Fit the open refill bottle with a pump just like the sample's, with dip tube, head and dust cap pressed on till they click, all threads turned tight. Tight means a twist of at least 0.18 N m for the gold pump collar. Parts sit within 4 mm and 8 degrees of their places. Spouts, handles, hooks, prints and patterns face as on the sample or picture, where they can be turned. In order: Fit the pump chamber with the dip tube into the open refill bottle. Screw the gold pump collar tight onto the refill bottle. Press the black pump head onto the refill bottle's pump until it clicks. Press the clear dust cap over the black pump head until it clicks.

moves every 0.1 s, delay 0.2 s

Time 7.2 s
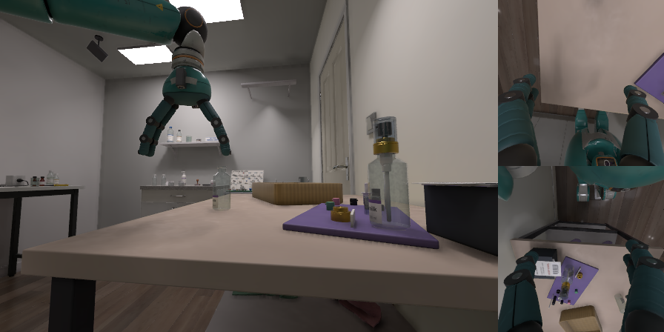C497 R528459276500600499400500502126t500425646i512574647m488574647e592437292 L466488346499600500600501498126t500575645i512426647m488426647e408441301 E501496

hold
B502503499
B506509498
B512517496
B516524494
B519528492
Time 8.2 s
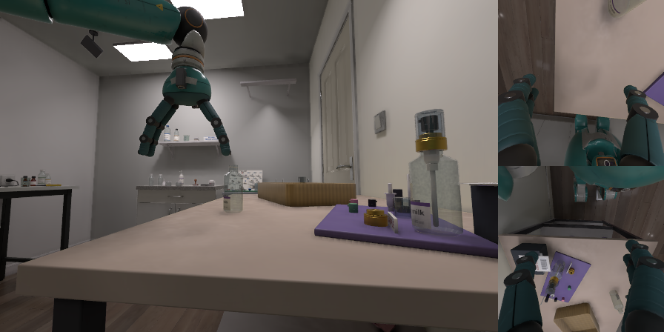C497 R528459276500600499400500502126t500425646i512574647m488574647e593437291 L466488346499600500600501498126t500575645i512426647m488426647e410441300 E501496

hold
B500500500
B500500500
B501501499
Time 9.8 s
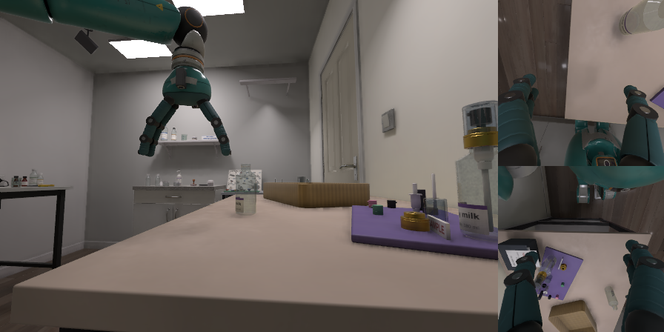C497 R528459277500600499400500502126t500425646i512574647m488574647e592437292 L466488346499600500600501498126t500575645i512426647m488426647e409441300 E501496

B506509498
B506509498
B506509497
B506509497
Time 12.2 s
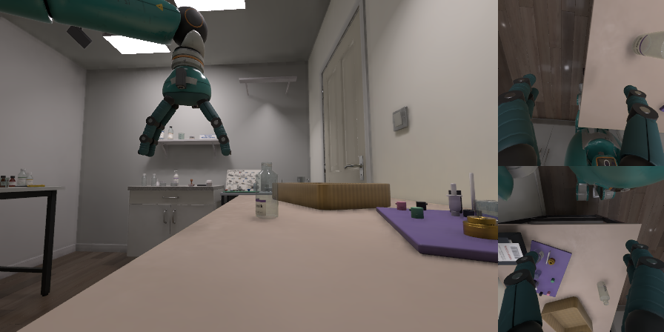C496 R528459276500600499400500502126t500425646i512574647m488574647e592437292 L466488346499600500600501498126t500575645i512426647m488426647e408441301 E501496

hold
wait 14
E490502
E465506
E434510
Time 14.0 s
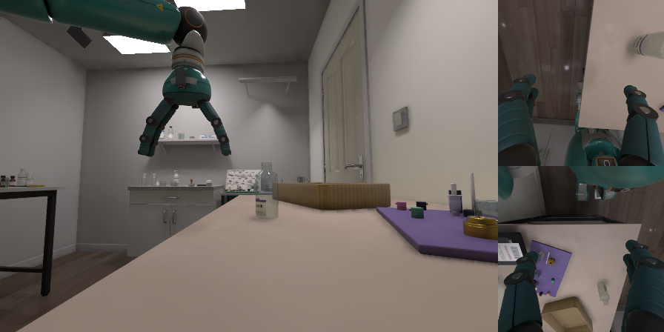C497 R528459276500600499400500502126t500425646i512574647m488574647e592437292 L466488346499600500600501498126t500575645i512426647m488426647e408441301 E501496

E412514
E409514
E430511
hold
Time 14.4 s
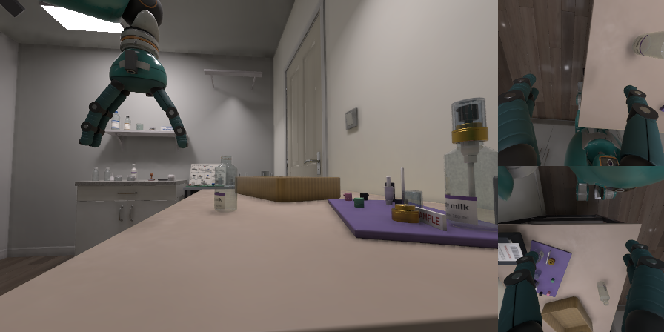C498 R517459282500600499402500480126t500425646i512574647m488574647e576437311 L441487336499600500598501520126t500575645i512426647m488426647e395441280 E489498

hold
hold
hold
hold
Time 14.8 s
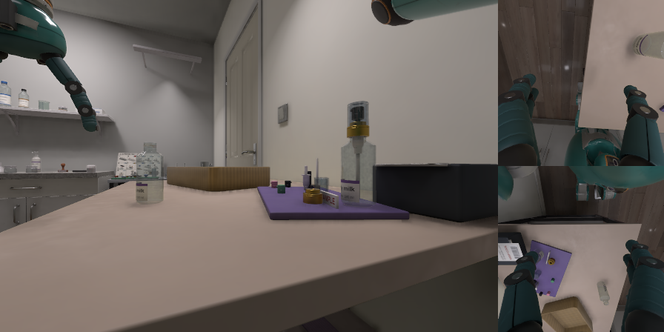C501 R505458285501600500410500457126t500425646i512574647m488574647e554436327 L418486320499600499591501542126t500575645i512426647m488426647e386440254 E475500

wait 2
R501501504500502500500t500508500i500492500m500492500
R503503509500505500500t500512500i500488500m500488500
R505505517500509500500t500511500i500489500m500489500e518505500
R507507524500512500500t500508499i500490499m500490499e525506499
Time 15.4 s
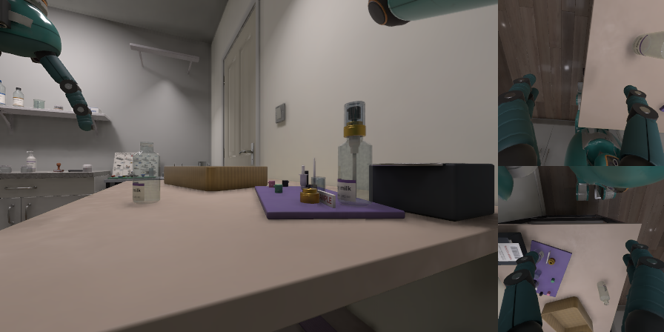C501 R504458285501600500410500457126t500425646i512573647m488573647e554436328 L417486320499600499590501543126t500575645i512426647m488426647e386440253 E475500

R508509530500515500500t500507500i500489500m500489500e529507498
R509511535500518500500t500506500i500489500m500489500e530509497
R510511537500519500500t500506500i500488500m500488500e529509496
R511511537501519500500t500507500i500489500m500489500e526510496
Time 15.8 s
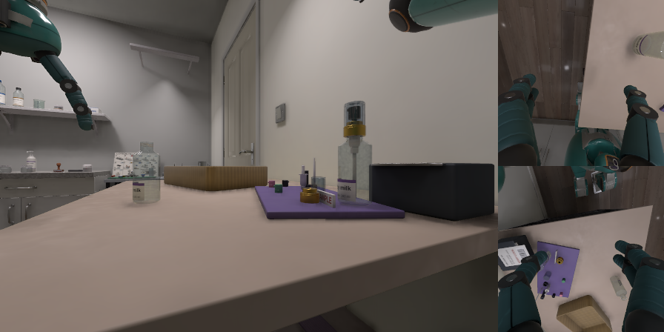C501 R507461296501600499403500474099t500440646i512556647m488556647e564439328 L417486320499600499590501543126t500575645i512426647m488426647e386440253 E475500

R510510537501519500500t500508500i500489500m500489500e522509496
R510511536501519500500t500508500i500488500m500488500e519509496
R510510536501519500500t500509500i500488500m500488500e517508496
R510511536500518500500t500509500i500488500m500488500e514508497
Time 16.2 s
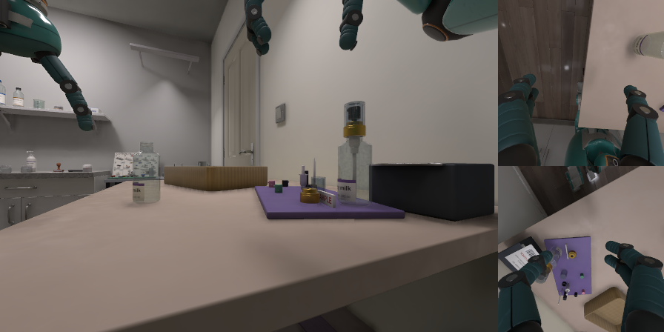C501 R511466312500600499400500502077t500449646i512543647m488543647e575443326 L417486320499600499590501543126t500575645i512426647m488426647e386440253 E475500

R510511537500518500500t500509500i500488500m500488500
R510511537501519500500t500511500i500494500m500494500
R510511536501519500500t500512500i500495500m500495500
R510510536501519500500t500512500
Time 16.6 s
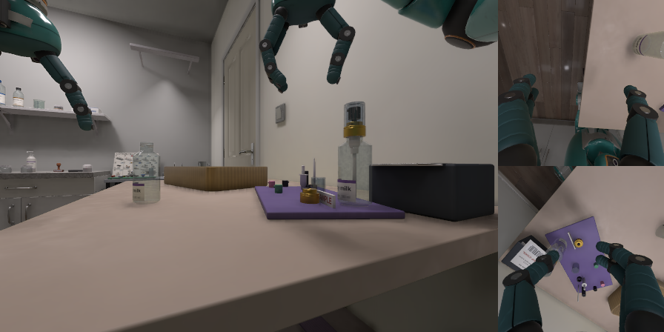C501 R515471328500600499405501530052t500459646i512528647m488528647e582447325 L417486320499600499590501543126t500575645i512426647m488426647e386440253 E475500

R510510536501519500500t500504499i500495499m500495499
R510511536500518500500t500512496i500489497m500489497
R510511537500518500500t500504499i500498499m500498499
R510511537501519500500t500511497i500495498m500495498
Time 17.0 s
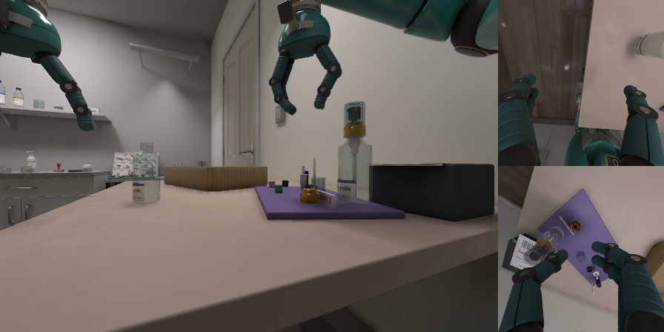C501 R520475343500600500417500556034t500472646i512523647m488523647e584450325 L417486320499600499590501543126t500575645i512426647m488426647e386440253 E475500

R510511536501519500500t500498502i500506502m500506502e499502501
R510512535501519500500
R509513535501519500500
R509515535500518500500i500502500m500502500
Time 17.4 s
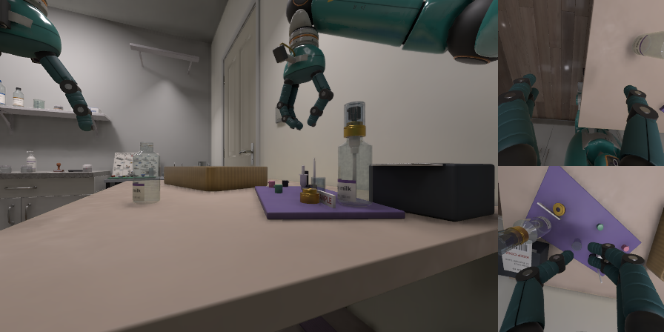C501 R524480359500600499436501577021t500480643i512518645m488518645e584452326 L417486320499600499590501543126t500575645i512426647m488426647e386440253 E475500

R509516533500517500500
R508516529501516500500
R505517521501512500500
R504516514501507500500
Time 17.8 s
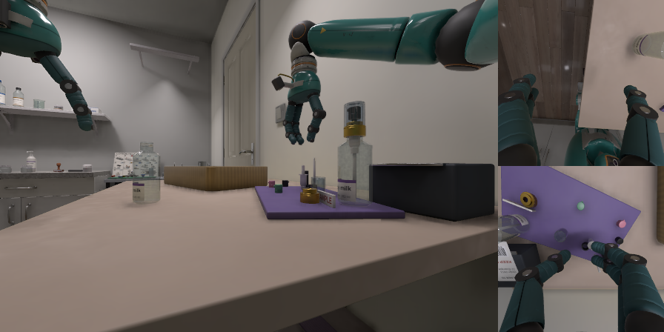C501 R528486374500600499459501591030t500476646i512523647m488523647e580454328 L417486320499600499590501543126t500575645i512426647m488426647e386440253 E475500

R502513507501503500500
R501510502
R500506500
hold
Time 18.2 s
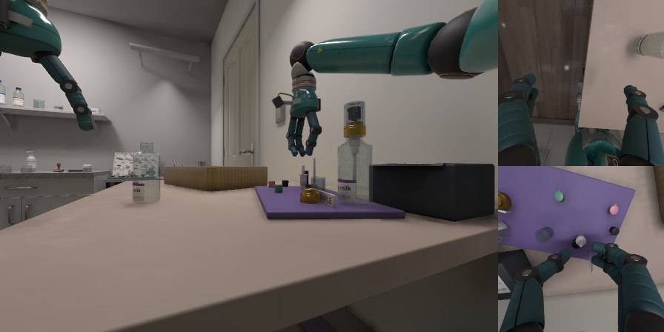C501 R530493381500600500471500596030t500476646i512523647m488523646e579457329 L417486320499600499590501543126t500575645i512426647m488426647e386440253 E475500

hold
hold
R499506498
R499512497
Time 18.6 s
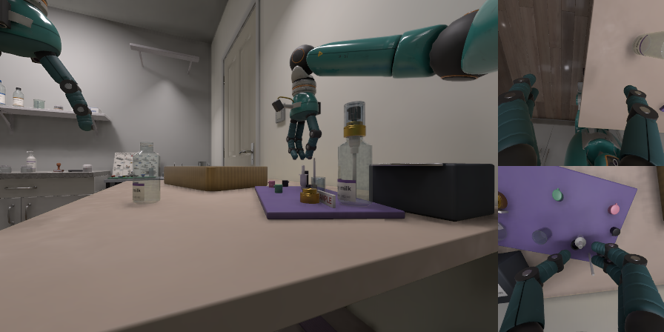C501 R530495381500600500471500596030t500476646i512523646m488523646e580457329 L417486320499600499590501543126t500575645i512426647m488426647e386440253 E475500

R500519498
R500522500
R500519500500500499500
R500512500
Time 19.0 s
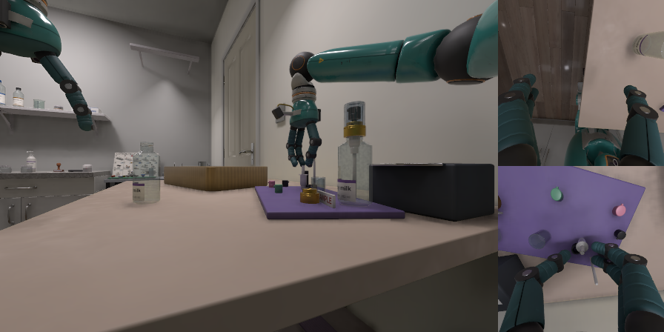C501 R530501380500600500471500596030t500476646i512523646m488523646e581459329 L417486320499600499590501543126t500575645i512426647m488426647e386440253 E475500

R499506500
hold
R500501500
hold
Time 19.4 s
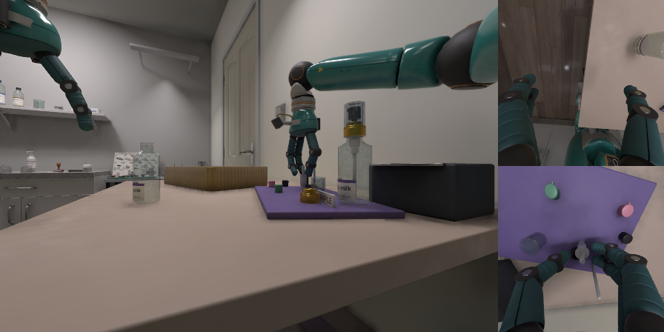C501 R530505380501600500471500596030t500476646i512523646m488523646e582461329 L417486320499600499590501543126t500575645i512426647m488426647e386440253 E475500

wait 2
Rt500505500i500495500m500495500
R500501500
Rt500505500i500495500m500495500
Rt500505500i500495500m500495500
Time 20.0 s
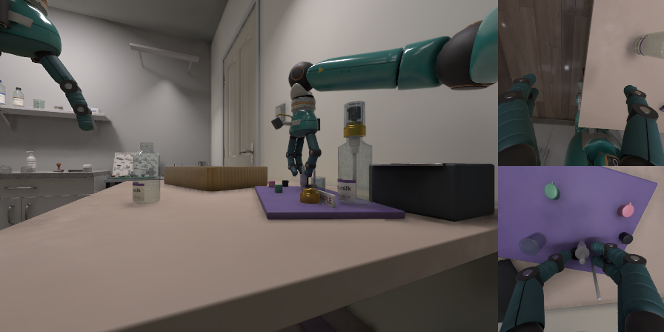C501 R530506380501600500471500596026t500478646i512521647m488521647e582461329 L417486320499600499590501543126t500575645i512426647m488426647e386440253 E475500

Rt500505500i500495500m500495500
Rt500505500i500495500m500495500
Rt500501500i500495500m500500499
Rt500505498i500497499m500497499
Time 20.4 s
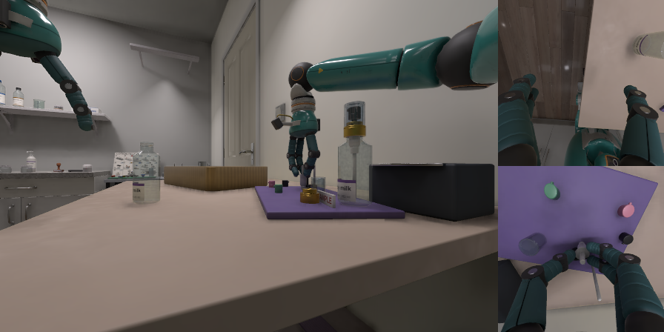C501 R530506380501600500471500596015t500484646i512516647m488516647e582461329 L417486320499600499590501543126t500575645i512426647m488426647e386440253 E475500

Rt500513495i500492497m500491497
Rt500520491i500487494m500485495
Rt500513494i500491496m500489496
Rt500507497i500495498m500492497
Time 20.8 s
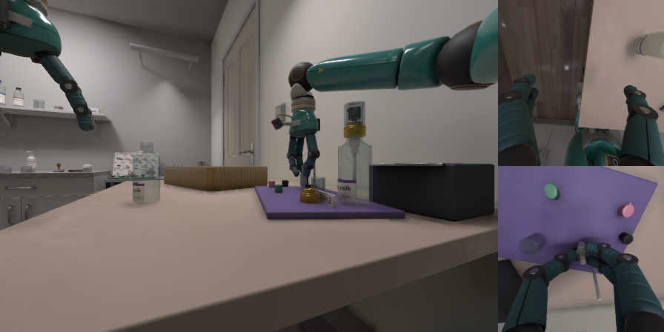C501 R530506380501600500471500596010t500487645i512513646m488515646e582461329 L417486320499600499590501543126t500575645i512426647m488426647e386440253 E475500

Rt500503499i500499500m500495499
hold
hold
R501502500i500499500
R501503500
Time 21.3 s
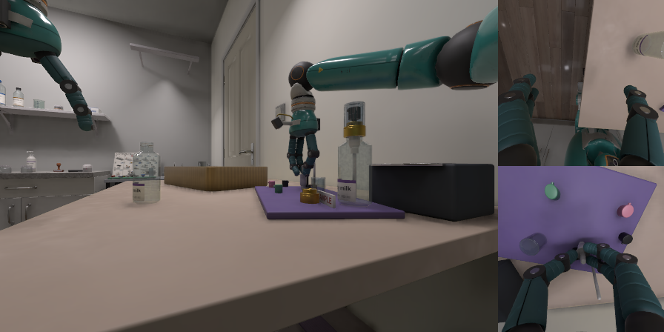C501 R530505380501600500471500596009t500487645i512512646m488514646e582461329 L417486320499600499590501543126t500575645i512426647m488426647e386440253 E475500

R500504500
hold
hold
hold
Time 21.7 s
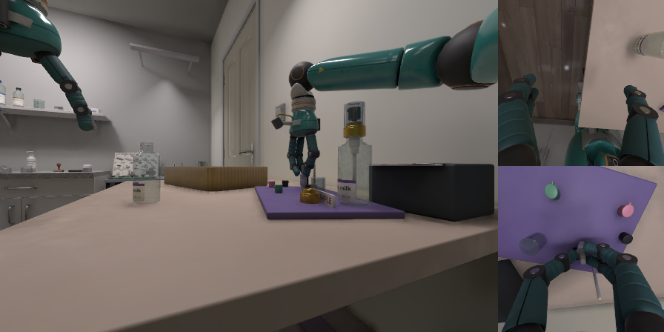C501 R530506380501600501471500596009t500486645i512512646m488514647e582461329 L417486320499600499590501543126t500575645i512426647m488426647e386440253 E475500

R501500500
R501496500
R500489500500503500500
R500481500500507500500t500504499i500497499
R501473501501511500500t500504499i500497499m500497499e495489500
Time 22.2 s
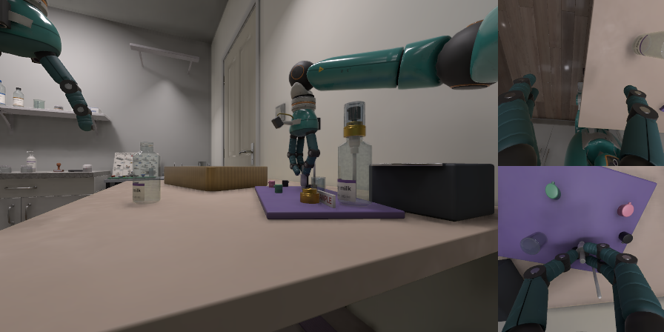C501 R530505380501600500471500596006t500488645i512511646m488512646e582461329 L417486320499600499590501543126t500575645i512426647m488426647e386440253 E475500

R503468503501513500500t500505498i500496498m500496498e494485499
R508464506501515500500t500506498i500495499m500495499
R512463509501517500500i500495498m500494498
R515466512501517500500t500507497i500494498m500493498e491482498
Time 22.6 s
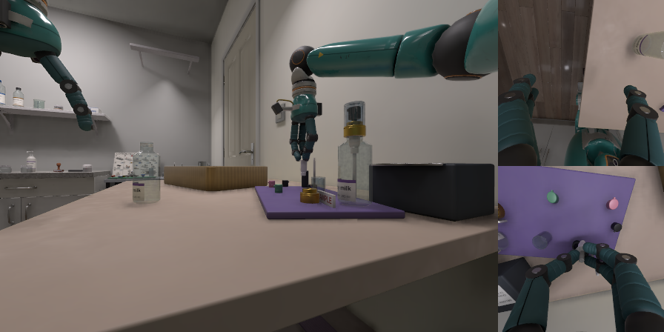C501 R530496381501600501482499598004t500490644i512511646m488511646e580456329 L417486320499600499590501543126t500575645i512426647m488426647e386440253 E475500

R516474514501515500500t500508497i500493497m500492497
R514488512501510500500t500509496i500492497
R510503509501505499500t500509496i500491497m500491496
R505509505t500510496m500490496
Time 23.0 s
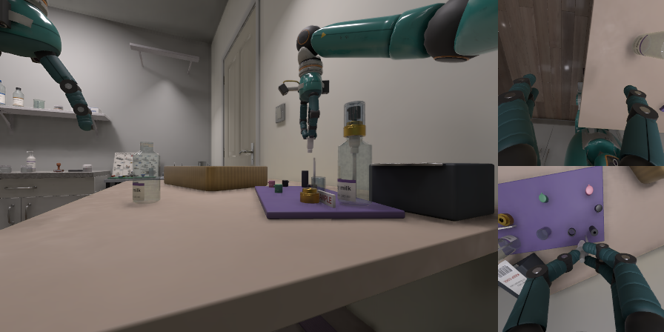C501 R536480386501600503509497600003t500491644i512511646m488511646e576450328 L417486320499600499590501543126t500575645i512426647m488426647e386440253 E475500

R502508501t500511495i500490496
R500505500t500512494i500489495m500488495
Rt500512494i500488495
Rt500513493m500487494
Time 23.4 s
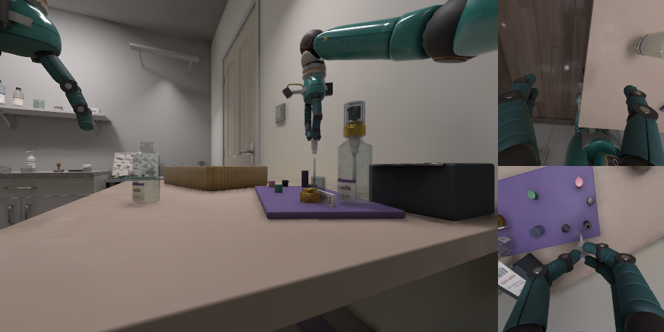C501 R539481388502600503513497599002t500492644i512511646m488511647e577450328 L417486320499600499590501543126t500575645i512426647m488426647e386440253 E475500

Rt500514493i500487494m500486494
Rt500515493i500486494
Rt500515492m500485493
R500501500t500516491i500485493m500484493
R500501500499500500500t500517491
R500502501497500499500i500484493
R500504501
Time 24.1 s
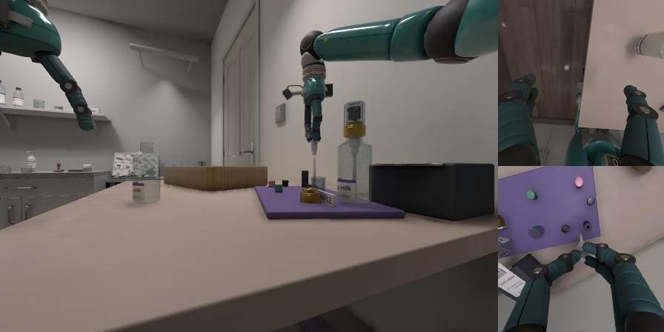C501 R539482388502600503513496599002t500492644i512511646m488511647e577451328 L417486320499600499590501543126t500575645i512426647m488426647e386440253 E475500

R500505501
R500505500
R500504500
hold
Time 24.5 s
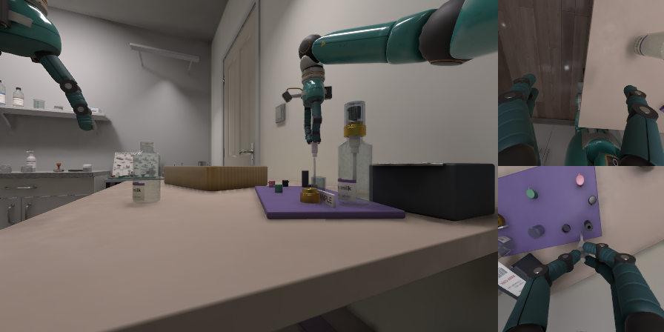C501 R539484389503600501513499599002t500492644i512511646m488511647e576451329 L417486320499600499590501543126t500575645i512426647m488426647e386440253 E475500

R500501500
hold
hold
R500502500
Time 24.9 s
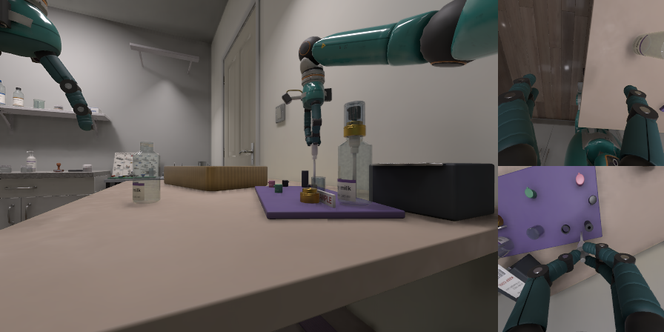C501 R539485389503600501513499599002t500492644i512511646m488511647e576452329 L417486320499600499590501543126t500575645i512426647m488426647e386440253 E475500

R500504500
R500506500500500501500
R500507500
R500509500
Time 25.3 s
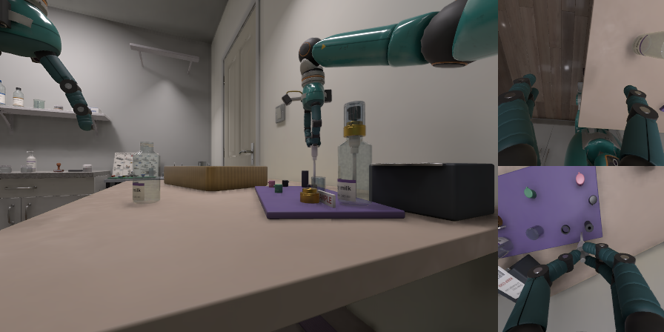C501 R539486389503600501513499599002t500492644i512511646m488511647e576452329 L417486320499600499590501543126t500575645i512426647m488426647e386440253 E475500

R500513501
R501515501
R502517501499500499500
R502518502
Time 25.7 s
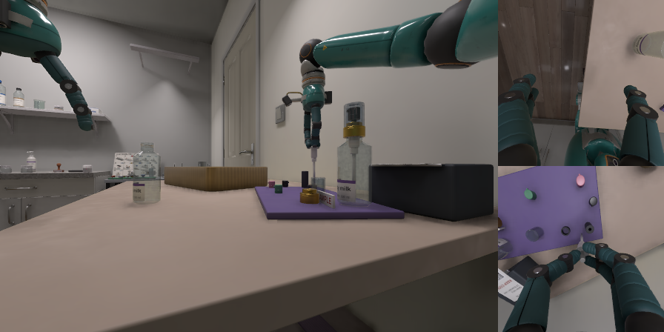C501 R539487389502600502513498599002t500492644i512510646m488511646e577453329 L417486320499600500590501543126t500575645i512426647m488426647e386440254 E475500

R502519503
hold
hold
R502514502 L501501504500498499500t500496500i500504500m500504500
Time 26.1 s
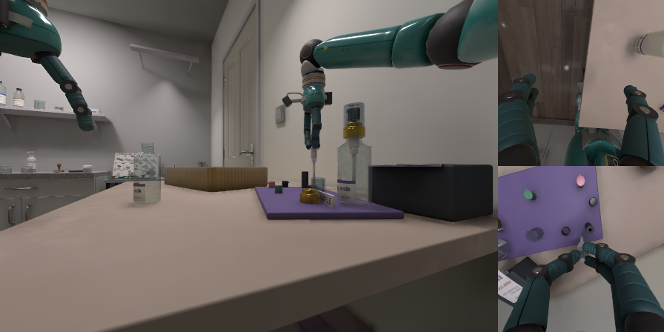C501 R539487389501600503513497599002t500492644i512510646m488511646e578453329 L417486320499600500590501543126t500575645i512426647m488426647e386440254 E475500

R502509502 L501501505501496497500t500488500i500512500m500512500
R501499502 L501502506501494495500t500488500i500512500m500512500
R499487500 L501502507502491493500t500490500i500511500m500511500
R494473492500499500500e495485497 L502503509503488490500t500493500i500511500m500511500
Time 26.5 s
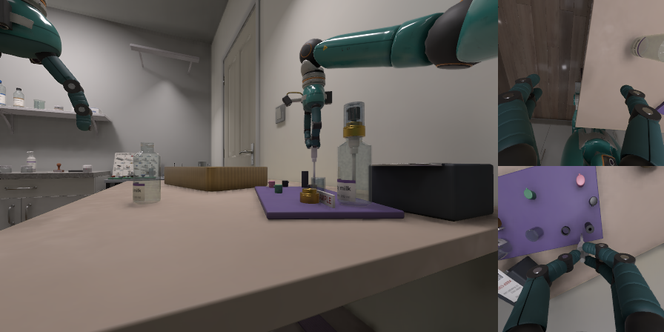C501 R539487389502600502513498599002t500492644i512510646m488511646e578453329 L418486320501600500589499545121t500570646i512432647m488432647e386440253 E475500

R486464482501498501500e496475494 L502503508502486488500t500495500i500511500m500511500
R475465475501497501500e496473491 L502503509502485488500t500495500i500511500m500511500
R466471472500497501500e491476493 L502503510501485488500t500494500i500504500m500504500
R459478474500497500500e485483497 L503503510501486488500t500492500i500504500m500504500
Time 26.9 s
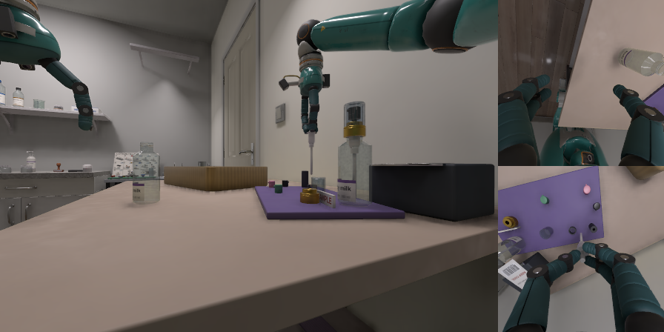C501 R535475384501600502511498599002t500492644i512510646m488511647e576447328 L419488324517598505577484562093t500558646i512448647m488448647e383443252 E475500

R454483476500498500500e479488501 L502504510500486487500t500492500i500503500m500503500
R451487480500498501500 L502504509500486487500t500496500i500507500m500507500
R449489482500497501500 L502504509499486487500t500501500i500502500m500502500
R448490484501497501500 L503504509498487487500t500500499
